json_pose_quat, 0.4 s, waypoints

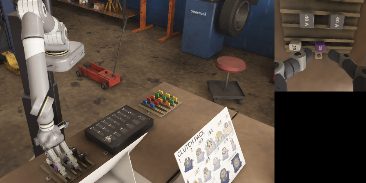R 306 -536 82, 6 -2 -100, 90 -44 6, 29, tips 0 -27 176, 30 123 159, 0 25 178, -30 123 159. Base. Camera 878 -1318 983, -21 83 -52, 97 26 2
{"arm": {"position": [0.306, -0.536, 0.082], "rotation": [0.024, 0.849, 0.528, 0.019], "gripper": 0.029, "thumb": [0.000, -0.027, 0.176], "index": [0.030, 0.123, 0.159], "middle": [0.000, 0.025, 0.178], "ring": [-0.030, 0.123, 0.159]}, "base": [0.000, 0.000, 0.000]}

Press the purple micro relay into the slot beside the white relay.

{"arm": {"position": [0.307, -0.536, 0.076], "rotation": [0.026, 0.849, 0.528, 0.017], "thumb": [0.000, -0.026, 0.175], "index": [0.030, 0.125, 0.157], "ring": [-0.030, 0.125, 0.157]}}
